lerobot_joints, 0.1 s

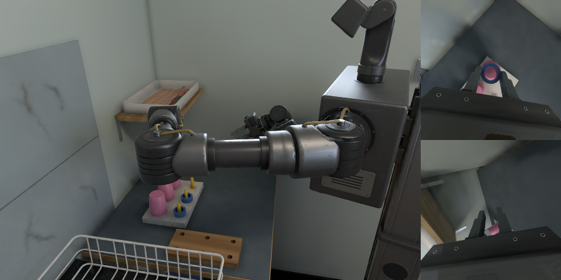R joints 9 -8 -17 137 42 -87 44, 522 -155 977, 82 27 -50, -47 -15 -87, 25. L joints 90 37 -91 98 -55 -9 102, 634 152 975, 40 -40 -83, -72 -69 -1, 40. Torso joints 737. Base. Camera -3 888 1531, 48 -76 -44, -86 -52 -3
{"right_j1.pos": 8.8, "right_j2.pos": -7.5, "right_j3.pos": -17.0, "right_j4.pos": 137.1, "right_j5.pos": 41.9, "right_j6.pos": -86.7, "right_j7.pos": 44.2, "right_grip.pos": 23, "left_j1.pos": 89.6, "left_j2.pos": 36.5, "left_j3.pos": -91.4, "left_j4.pos": 97.6, "left_j5.pos": -55.1, "left_j6.pos": -9.3, "left_j7.pos": 101.9, "left_grip.pos": 37, "t1.pos": 736.8, "forward.pos": 0.0, "left.pos": 0.0, "turn_left.pos": 0.0}

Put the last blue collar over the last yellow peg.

{"right_j1.pos": 8.9, "right_j2.pos": -7.3, "right_j3.pos": -17.0, "right_j4.pos": 137.1, "right_j5.pos": 41.2, "right_j6.pos": -86.9, "right_j7.pos": 45.1, "right_grip.pos": 23, "left_j1.pos": 89.1, "left_j2.pos": 35.4, "left_j3.pos": -92.1, "left_j4.pos": 107.1, "left_j5.pos": -58.3, "left_j6.pos": -19.3, "left_j7.pos": 118.0, "left_grip.pos": 33, "t1.pos": 735.4, "forward.pos": 0.1, "left.pos": 0.0, "turn_left.pos": 0.0}
